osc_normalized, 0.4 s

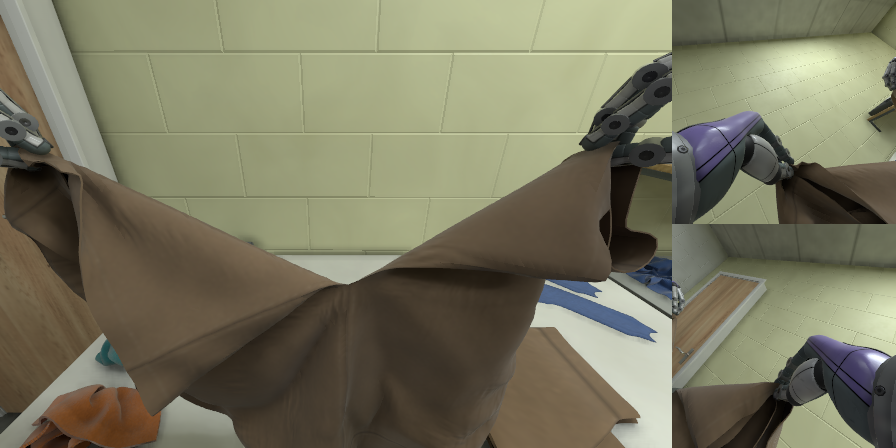R 397 -210 1273, 67 47 -58, 48 33 81, 0, tips 16 39 125, 22 53 126, 10 55 127, -12 47 121. L 399 242 1273, 67 -47 -57, -47 33 -82, 0, tips 14 -38 125, 21 -50 125, 3 -49 127, -12 -47 122. Base. Head 0 25. Camera 192 0 1302, 91 0 -42, 0 -100 0

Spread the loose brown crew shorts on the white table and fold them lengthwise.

[0.077, -0.003, -0.130, 0.000, 0.000, 0.000, 1.00, 0.000, 0.000, 0.000, 0.000, 0.000, 0.000, 0.000, 0.000, 0.000, 0.000, 0.000, 0.000, 0.080, 0.000, -0.125, 0.006, 0.007, -0.001, 1.00, 0.000, 0.000, 0.000, 0.000, 0.000, 0.000, 0.000, 0.000, 0.000, 0.000, 0.000, 0.000, 0.000, 0.000, 0.000, 0.000, 0.000]
